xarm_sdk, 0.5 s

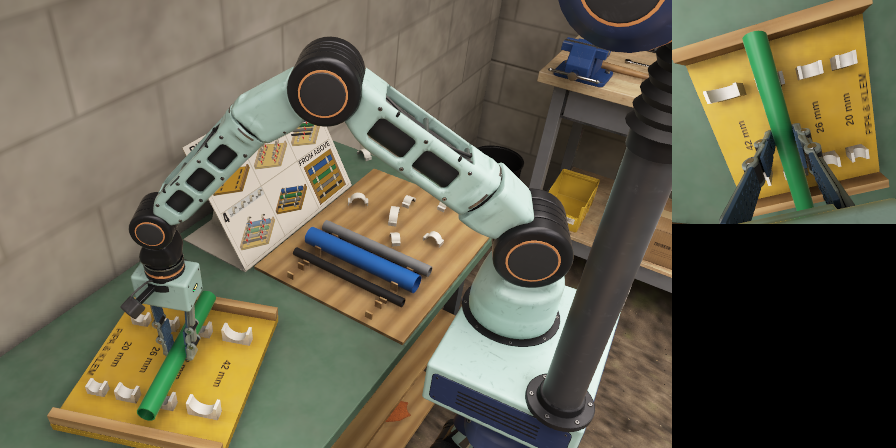R 536 218 76, 0 0 -100, 95 31 0, 30. Base. Camera -70 749 943, 38 -69 -61, -87 -50 2
arm.set_servo_cartesian([535.7, 218.1, 75.6, 179.9, 0.0, 107.9])
arm.set_gripper_position(187)
base.move(0.0, 0.0, 0.0)

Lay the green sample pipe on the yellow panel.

arm.set_servo_cartesian([536.3, 218.8, 56.6, 179.9, 0.0, 107.9])
arm.set_gripper_position(133)
